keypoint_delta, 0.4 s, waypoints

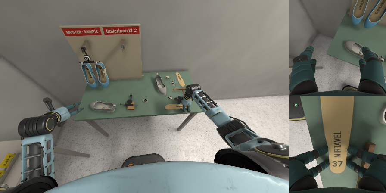R 306 692 398, -1 100 0, -6 0 100, 39, tips 19 -28 112, 19 28 112, -19 28 112, -19 -28 112. L -433 487 255, -30 71 64, 91 0 42, 112, tips 19 66 131, 19 -66 131, -19 -66 131, -19 66 131. Base. Camera 687, 0 81 59, 100 0 0

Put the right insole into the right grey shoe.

R501503500498501522501501477t500506496i500493496m500492496r500507496 L500500501500499500500499500m500500500
